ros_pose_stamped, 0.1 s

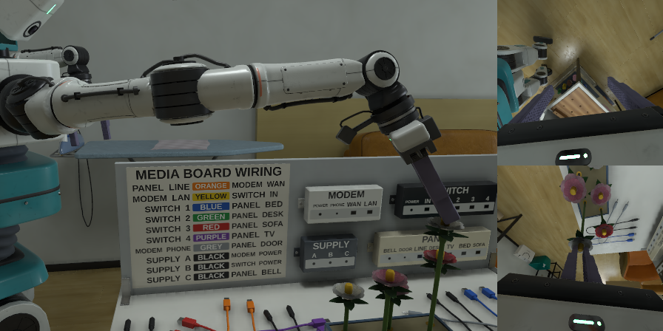R 423 -846 315, 25 -46 -85, 88 48 0, 13. L 381 205 314, 5 -14 -99, 95 30 0, 128. Base. Camera -272 -1004 538, 74 63 -23, 65 -76 2
right_pose: {position: {x: 0.4229, y: -0.8464, z: 0.3152}, orientation: {x: 0.491, y: 0.827, z: -0.141, w: 0.234}}
right_gripper: {position: 0.0128}
left_pose: {position: {x: 0.3805, y: 0.2054, z: 0.3139}, orientation: {x: 0.589, y: 0.804, z: -0.044, w: 0.062}}
left_gripper: {position: 0.1280}
base: {forward: 0.0000, left: 0.0000, turn_left: 0.000}

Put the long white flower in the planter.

right_pose: {position: {x: 0.4236, y: -0.8472, z: 0.3122}, orientation: {x: 0.491, y: 0.827, z: -0.141, w: 0.234}}
right_gripper: {position: 0.0000}
